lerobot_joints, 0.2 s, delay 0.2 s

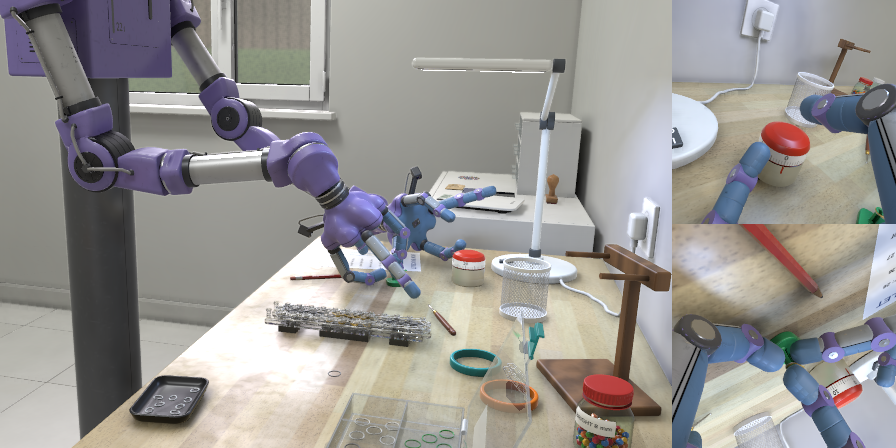R joints 12 -7 86 33 -77 -9, 685 -129 764, 53 29 -80, 71 38 60, 7, tips 0 -13 162, 140 0 163, 0 14 162, -137 0 165. L joints 31 -8 33 132 -51 32, 796 -21 830, 75 -66 6, -35 -31 88, 45, tips 0 32 179, 146 0 158, 0 -32 179, -150 0 153. Camera 840 -1340 1130, -21 95 -22, 98 22 2
{"right_j1.pos": 11.5, "right_j2.pos": -7.0, "right_j3.pos": 85.6, "right_j4.pos": 32.7, "right_j5.pos": -76.6, "right_j6.pos": -9.0, "right_grip.pos": 4, "right_thumb_x.pos": 0.0, "right_thumb_y.pos": -13.3, "right_thumb_z.pos": 162.2, "right_index_x.pos": 139.7, "right_index_y.pos": -0.1, "right_index_z.pos": 162.8, "right_middle_x.pos": -0.2, "right_middle_y.pos": 13.5, "right_middle_z.pos": 161.6, "right_ring_x.pos": -137.4, "right_ring_y.pos": -0.2, "right_ring_z.pos": 164.6, "left_j1.pos": 30.5, "left_j2.pos": -8.2, "left_j3.pos": 33.3, "left_j4.pos": 132.3, "left_j5.pos": -51.3, "left_j6.pos": 32.3, "left_grip.pos": 23, "left_thumb_x.pos": 0.0, "left_thumb_y.pos": 32.3, "left_thumb_z.pos": 178.7, "left_index_x.pos": 145.8, "left_index_y.pos": 0.0, "left_index_z.pos": 157.7, "left_middle_x.pos": 0.0, "left_middle_y.pos": -31.9, "left_middle_z.pos": 178.7, "left_ring_x.pos": -150.1, "left_ring_y.pos": 0.0, "left_ring_z.pos": 153.5}

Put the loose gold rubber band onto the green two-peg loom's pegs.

{"right_j1.pos": 13.1, "right_j2.pos": -6.6, "right_j3.pos": 85.4, "right_j4.pos": 34.6, "right_j5.pos": -81.4, "right_j6.pos": -8.8, "right_grip.pos": 6, "right_thumb_x.pos": 0.0, "right_thumb_y.pos": -15.5, "right_thumb_z.pos": 162.8, "right_index_x.pos": 145.6, "right_index_y.pos": -0.2, "right_index_z.pos": 157.3, "right_middle_x.pos": -0.4, "right_middle_y.pos": 15.8, "right_middle_z.pos": 162.9, "right_ring_x.pos": -145.6, "right_ring_y.pos": -0.2, "right_ring_z.pos": 157.9, "left_j1.pos": 30.7, "left_j2.pos": -8.0, "left_j3.pos": 32.2, "left_j4.pos": 133.0, "left_j5.pos": -52.0, "left_j6.pos": 28.3, "left_grip.pos": 23, "left_thumb_x.pos": 0.0, "left_thumb_y.pos": 32.4, "left_thumb_z.pos": 178.7, "left_index_x.pos": 145.7, "left_index_y.pos": 0.0, "left_index_z.pos": 157.8, "left_middle_x.pos": 0.0, "left_middle_y.pos": -32.1, "left_middle_z.pos": 178.4, "left_ring_x.pos": -159.0, "left_ring_y.pos": -7.7, "left_ring_z.pos": 140.6}
